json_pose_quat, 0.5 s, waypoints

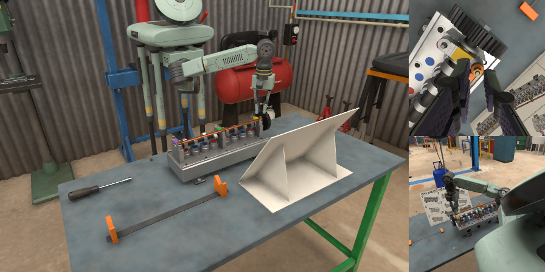R 739 76 206, 0 0 -100, 79 61 0, 15. Base. Camera 1553 -669 652, -77 44 -47, 51 86 -3
{"arm": {"position": [0.739, 0.076, 0.206], "rotation": [0.001, -0.442, -0.897, -0.001], "gripper": 0.015}, "base": [0.000, 0.000, 0.000]}

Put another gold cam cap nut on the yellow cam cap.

{"arm": {"position": [0.651, 0.128, 0.212], "rotation": [-0.002, -0.318, -0.948, 0.002], "gripper": 0.018}}
